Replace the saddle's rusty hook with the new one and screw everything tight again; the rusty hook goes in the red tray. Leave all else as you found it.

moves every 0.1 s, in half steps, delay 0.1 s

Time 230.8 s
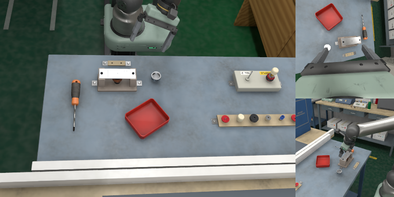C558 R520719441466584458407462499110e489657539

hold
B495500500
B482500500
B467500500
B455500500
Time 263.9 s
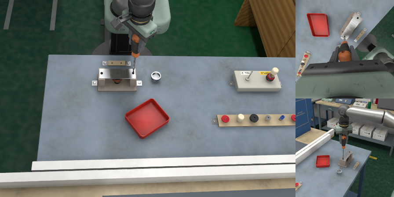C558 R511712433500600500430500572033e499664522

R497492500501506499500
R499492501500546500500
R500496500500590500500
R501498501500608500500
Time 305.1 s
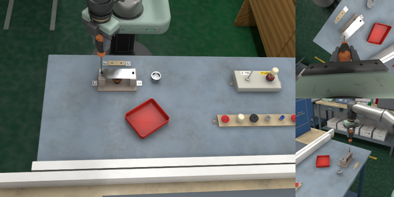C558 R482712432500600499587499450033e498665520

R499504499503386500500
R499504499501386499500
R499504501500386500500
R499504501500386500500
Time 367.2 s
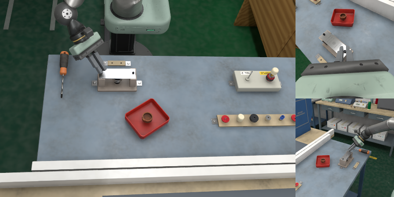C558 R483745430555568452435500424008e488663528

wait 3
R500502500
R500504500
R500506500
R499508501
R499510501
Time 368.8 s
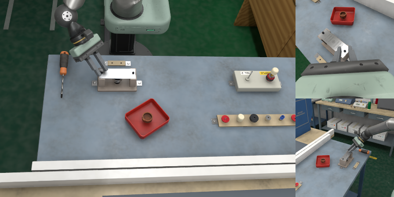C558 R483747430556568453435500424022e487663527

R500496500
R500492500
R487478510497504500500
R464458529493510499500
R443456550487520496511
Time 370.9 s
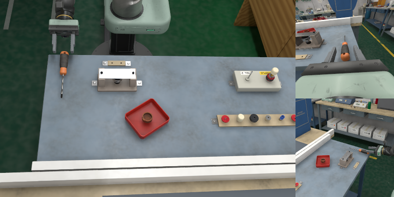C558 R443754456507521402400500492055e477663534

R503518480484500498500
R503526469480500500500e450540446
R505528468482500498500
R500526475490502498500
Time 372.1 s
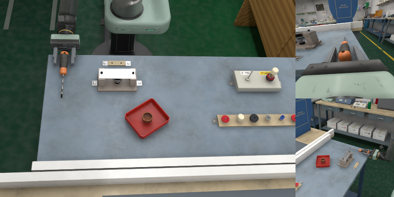C558 R444763448507505400400500493042e464674519

R500500500500500500490
R500500500500500500490
R500500500500500500490
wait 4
R501488501
R504470501503498500500
R508444503508492500500
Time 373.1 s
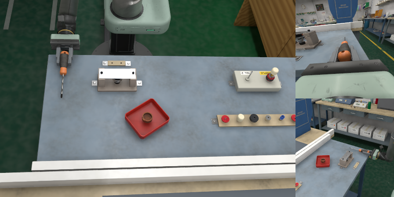C558 R444762448507505400400500493033e465673520

R510420504514484500500
R511404503523476500500
R513398499532468505500
R518398493535460522500
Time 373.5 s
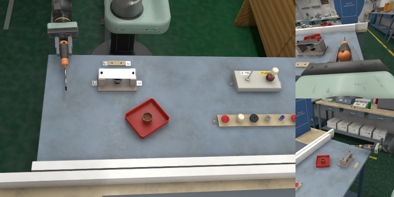C558 R446746448519516403402502481033e478662535

R524404490532452539500
R533416488521442558500
R538428485506434572500
R543440484495428578500
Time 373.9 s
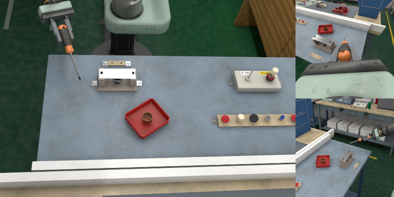C558 R451724446541547422418483446033e488658546

R544450485486424578500
R547458485481422575500
R547464485481420572500
R548468486479416568500
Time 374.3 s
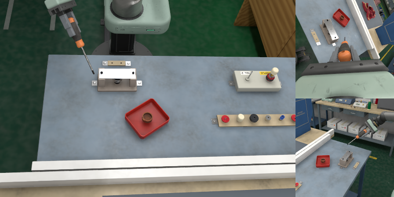C558 R461712443545568443482444419033e491657546

R548470486478414563500
R551474486480412559500
R552478488481408558500
R551480486484406555500
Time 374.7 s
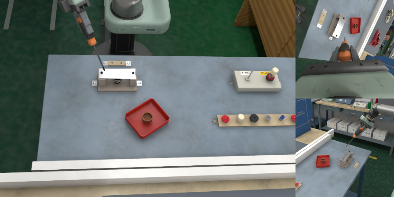C558 R472706440539583459560444444033e492658543

R551480486485404551500
R552486485487402547500
R554490486490400544500
R554492486492398541500
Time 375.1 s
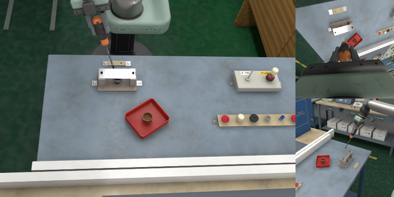C558 R483702437528593475596474511033e494659537

R552494488494396537500
R551498489498394533500
R551500489501394530500
R548506489503394525500
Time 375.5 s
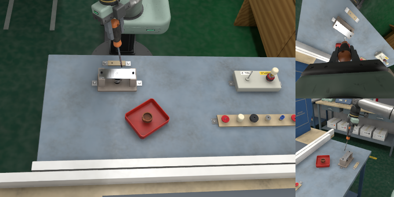C558 R495700434514598488561500579033e495661529

R547508493503392520500
R542514498504390516500
R538520499503394511500
R530526502501408507500
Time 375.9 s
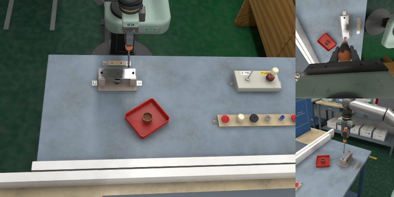C558 R505702433503600498482502598033e497664522

R521530504500426503500
R511524503500454500500
R504514501500480500500
R501506501500492500500
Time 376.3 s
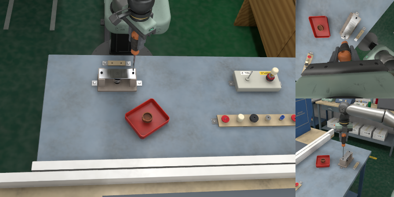C558 R510708433500600499433500574033e497664522

hold
hold
hold
R501504499
R503510500
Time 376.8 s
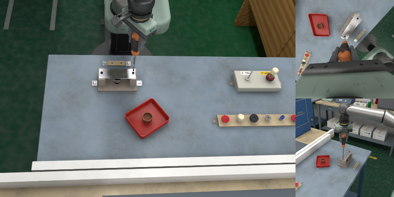C558 R510709433500600499430500571033e497664522

R501514501
R499512501500508500500
R500508500500548500500
R501504499500590500500
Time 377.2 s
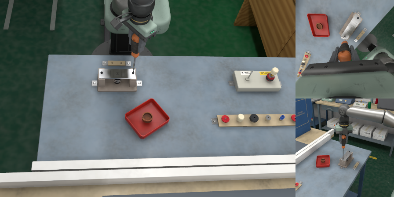C558 R511712433500600499431500572033e497664522

R501504499500608500500
R500504500501612499500
R500504500501612499500
R500504500500612500500
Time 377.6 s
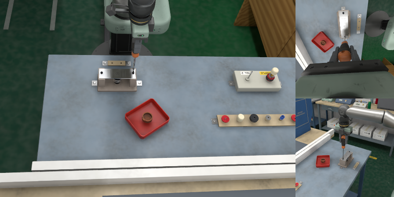C558 R511712433500600500501500600033e500664523

R501504499500612500500
R501504499501612499500
R500504500501612499500
R500504500500612500500
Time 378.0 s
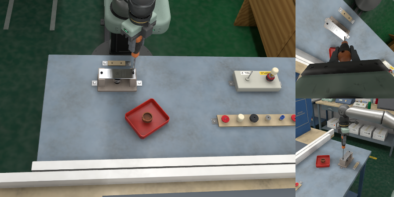C558 R511712433500600500568500573033e502664522

R500504500500614500500
R501504499500614500500
R501504499500612500500
R500504500500612500500
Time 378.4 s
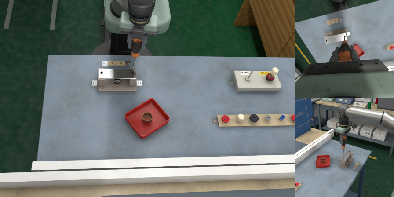C558 R511712433500600500599500485033e504664523

R500504500499612499500
R500504500499612499500
R500504497500612500500
R500504497500612500500
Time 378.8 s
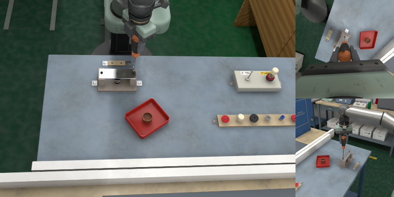C558 R511712433500600500554500416033e506664523

R500504500500612500500
R500504500499614501500
R501504499500614500500
R499504499500604500500
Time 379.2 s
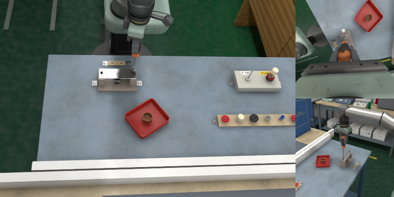C558 R511712433501600500482500402033e509664523

R500504500500564500500
hold
R500504500500504500500
hold
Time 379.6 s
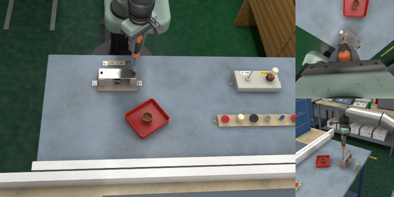C558 R511712433500600500429500430033e510664523

R499502499
R500498497
R501492499500492500500
R500492500499452501500
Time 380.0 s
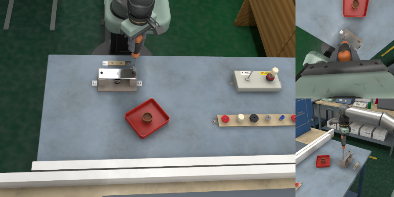C558 R511712433501600500428500430033e510664523

R499496501500410500500
R500500500500392500500
R500500500500390500500
R500498500500390500500
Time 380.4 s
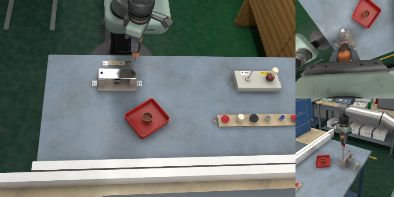C558 R511711433500600500467500405033e508664523

R500500500500390500500
R500500500500388500500
R500500500500388500500
R500500500501388501500
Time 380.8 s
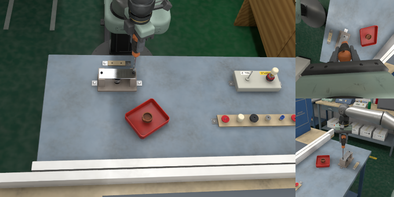C558 R511711433500600500559500419033e506664523

R500500500501388501500
R500500500500390500500
R499500501500390500500
R499498501500388500500
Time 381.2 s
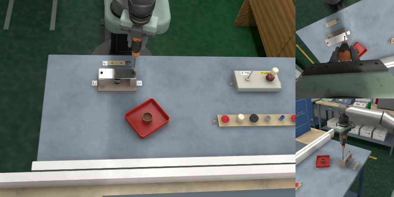C558 R511711433500600500598500481033e504664522

R500498500500388500500
R500500500500388500500
R500500500500388500500
R500500500500388500500e483502497
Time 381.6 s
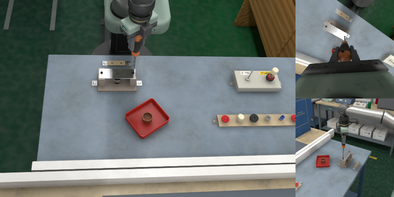C558 R511711433500600500572500570033e502664522

R500500500500390500500
R500500500500390500500
R503500500500388500500
R500500500500388500500
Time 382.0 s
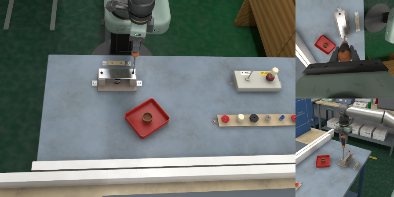C558 R511711433500600500494500600033e499664522

R499500499500396500500
R500506500500436500500
R500510500500486500500
R500508500500544500500
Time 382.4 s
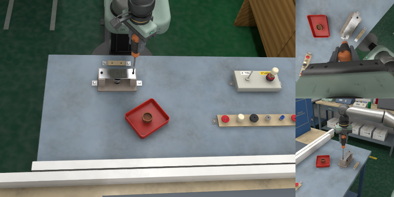C558 R511711433500600500433500574033e497664522

R500504500500590500500
R500504500500610500500
R500504500500614500500
R501504499500614500500
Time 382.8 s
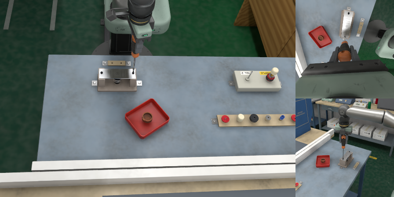C558 R511712433500600500479500598033e498664522

R501504499500614500500
R500504500500614500500
R500504500500614500500
R501504499501614499500
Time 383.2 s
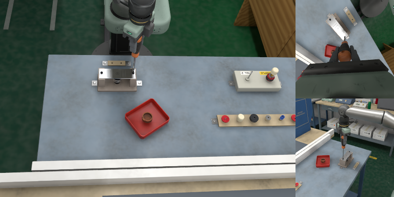C558 R511712433499600500551500586033e501664523

R501504499501614499500
R500504500500614500500
R500504500500614500500
R500504500500614500500
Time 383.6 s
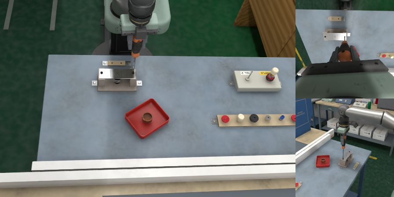C558 R511712433500600500598500518033e503664523

R501504499500614500500
R501504499500614500500
R500504497500614500500
R499504499499614499500
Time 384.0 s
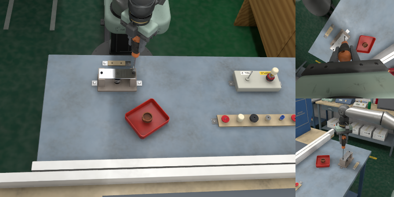C558 R511712433500600500570500429033e505664523

R500504500499614499500
R501504499500614500500
R501504499500614500500
R500504500500614500500
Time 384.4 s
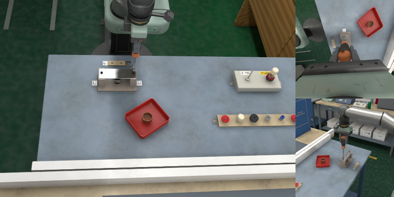C558 R511712433500600500493500400033e508664523

R500504500500606500500
R501504499500566500500
R501504499500524500500
hold
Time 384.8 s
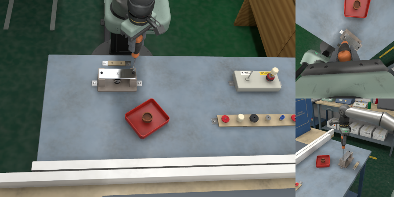C558 R511712433501600500430500429033e510664523

hold
R499498499
R499492499500494500500
R500492500500454500500
R501496501500410500500
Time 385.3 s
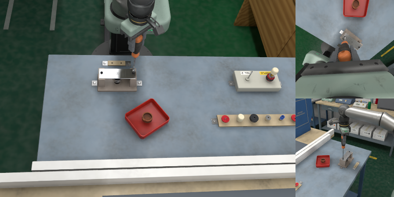C558 R511711433501600500430500428033e510664523

R500498500500392500500
R500500500500390500500
R500500500500388500500
R500500500500388500500
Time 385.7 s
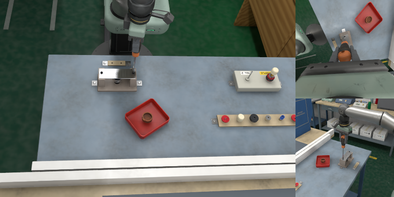C558 R511711433500600500498500400033e508664523

R500500500500390500500
R500500500500388500500
R500500500500388500500
R500498500500388500500
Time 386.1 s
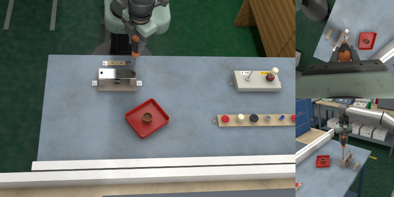C558 R511711433500600500575500433033e505664523

R500498500500388500500
R500500500500390500500
R500500500500388500500
R500500500500388500500
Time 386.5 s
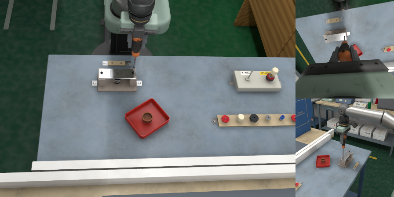C558 R511711433500600500599500513033e503664523

R500500500500390500500
R500500500500388500500
R500500500499388501500
R500500500499390501500
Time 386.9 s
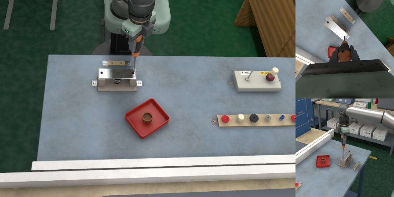C558 R511711433500600500555500583033e501664522

R500500500500388500500
R499500499500388500500
R500500500500388500500
R501500501500396500500
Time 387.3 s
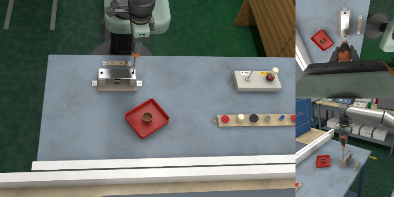C558 R511711433500600500473500596033e499664522

R500506500500436500500
R500510500500486500500
R500508500500544500500
R500504500500590500500
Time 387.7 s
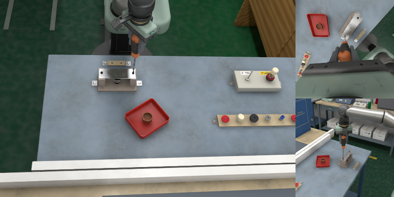C558 R511712433500600500432500573033e497664522

R500504500500610500500
R500504500500614500500
R500504500500614500500
R501504499500614500500
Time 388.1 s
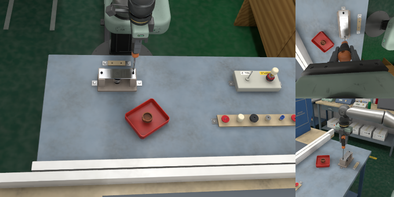C558 R511712433500600499500501600033e500664523

R501504499500614500500
R500504497501614499500
R499504499501614499500
R500504500500614500500
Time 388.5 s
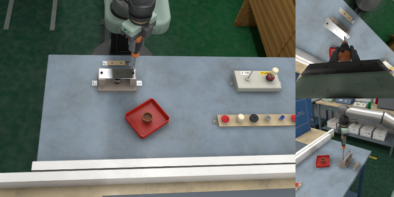C558 R511712433499600500568500573033e502664522

R501504501500614500500
R500504500500614500500
R501504499500614500500
R501504499500614500500
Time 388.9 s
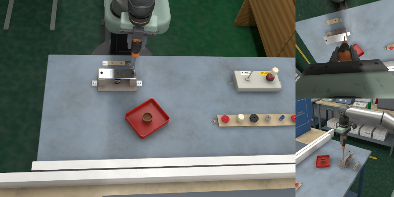C558 R511712433500600500599500486033e504664523

R501504499500614500500
R500504500499614499500
R500504500499614499500
R501504499500614500500
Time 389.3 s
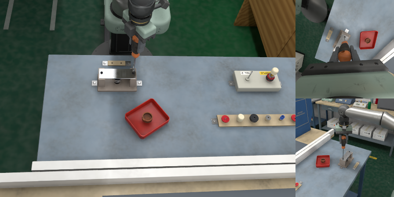C558 R511712433500600500554500416033e506664523

R500504497500614500500
R499504499500614500500
R500504500500614500500e504498501
R501504499499606501500
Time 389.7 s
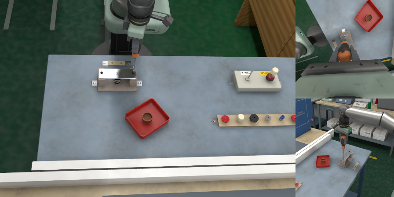C558 R511712433501600500472500404033e509664523

R500504500500566500500
R499504499500524500500
hold
hold
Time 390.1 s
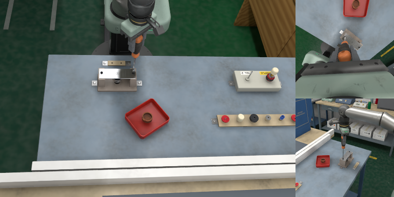C558 R511712433500600500429500430033e509664523

R501498499
R501492499500494500500
R500492500500454500500
R499496499500412500500
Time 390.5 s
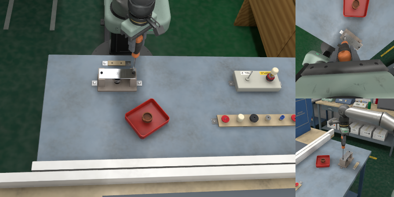C558 R511712433500600500430500428033e509664523

R499498499500392500500
R500500500500388500500
R500500503500388500500
R500500500500390500500
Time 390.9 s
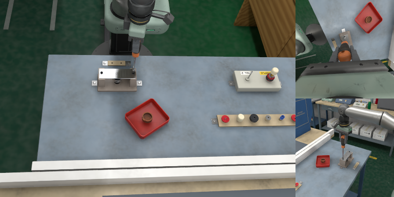C558 R511711433500600500499500400033e507664523

R500500500500390500500
R500500500500388500500
R500498500500388500500
R500498500500388500500
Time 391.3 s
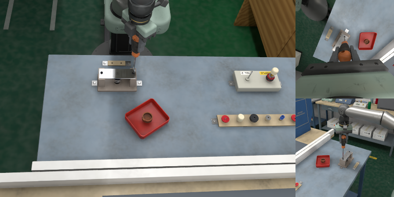C558 R511711433500600500575500433033e505664523

R500500500500388500500
R499500501500390500500
R500500500501390501500
R500500500500388500500
